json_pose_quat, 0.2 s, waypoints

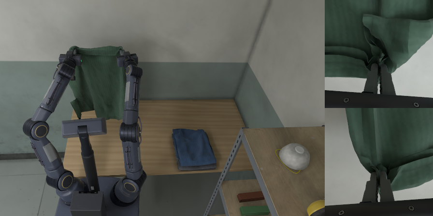R 604 -107 740, 94 34 -8, -34 94 0, 4. L 595 166 731, 99 5 -12, -5 100 0, 4. Base. Camera -730 -224 1603, 71 -8 -70, -3 -100 8
{"right": {"position": [0.604, -0.107, 0.740], "rotation": [0.669, -0.126, 0.723, 0.118], "gripper": 0.004}, "left": {"position": [0.595, 0.166, 0.731], "rotation": [0.664, -0.017, 0.748, 0.015], "gripper": 0.004}, "base": [0.000, 0.000, 0.000]}

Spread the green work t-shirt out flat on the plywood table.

{"right": {"rotation": [0.669, -0.126, 0.723, 0.119], "gripper": 0.000}, "left": {"rotation": [0.664, -0.018, 0.747, 0.016], "gripper": 0.000}}
